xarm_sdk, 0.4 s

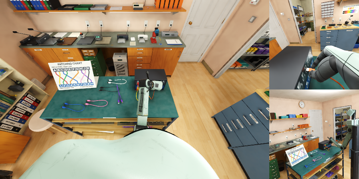R 715 154 1001, 57 28 -77, 38 -92 -5, 2, tips 21 39 149, 22 68 150, 8 53 79, -13 50 69. Base. Head 30 52. Camera 95 38 1676, 53 31 -79, 50 -87 0
arm.set_servo_cartesian([715.1, 154.0, 1000.6, -176.0, -39.5, 20.0])
arm.set_gripper_position(16)
arm.move_thumb(20.7, 39.3, 149.2)
arm.move_index(21.6, 67.9, 150.3)
arm.move_middle(8.3, 53.1, 78.6)
arm.move_ring(-13.3, 50.5, 69.4)
base.move(0.0, 0.0, 0.0)
head.move(30.0, 52.0)

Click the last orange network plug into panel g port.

arm.set_servo_cartesian([719.8, 156.5, 1001.1, -175.9, -39.4, 20.1])
arm.set_gripper_position(0)
arm.move_thumb(21.6, 46.1, 146.8)
arm.move_index(22.3, 61.6, 148.3)
arm.move_middle(8.3, 53.1, 78.7)
head.move(29.9, 52.0)
